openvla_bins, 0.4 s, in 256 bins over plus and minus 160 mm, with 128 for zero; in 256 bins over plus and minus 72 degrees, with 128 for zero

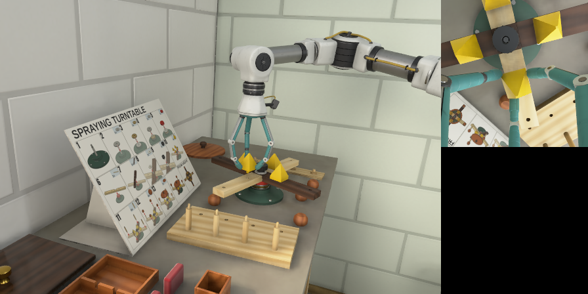R 80 49 1033, -5 95 30, 6 30 -95, 41, tips 0 -27 199, 24 12 199, -23 13 199. Base. Camera 1270, 5 -95 -30

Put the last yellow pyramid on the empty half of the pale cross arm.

128 128 128 128 128 128 39 128 128 128 128 129 127 128 128 128 128 128 128
